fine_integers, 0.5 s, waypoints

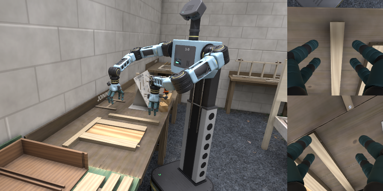R 451 -330 895, -6 -2 -100, -95 -32 6, 78, tips 19 -47 131, 19 47 131, -19 47 131, -19 -47 131. L 275 -70 873, 1 0 -100, 70 71 1, 56, tips 18 36 131, 19 -36 131, -19 -36 131, -19 36 131. Base. Camera 937 941 1376, -47 -83 -31, -87 48 4
45141,-32993,89532,25112,-18022,-585,7810,1889,-4680,13080,1857,4750,13076,-1857,4670,13076,-1857,-4726,13109,27486,-7026,87324,11877,29032,63,5569,1845,3602,13096,1857,-3586,13089,-1857,-3552,13108,-1857,3600,13111,0,0,0

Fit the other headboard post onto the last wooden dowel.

45376,-32918,89455,25066,-17993,-609,7786,1894,-4661,13081,1857,4774,13069,-1857,4678,13068,-1857,-4749,13104,27704,-6936,87258,12005,28991,-13,5578,1845,3601,13173,1857,-3623,13164,-1857,-3655,13139,-1857,3636,13113,130,67,16
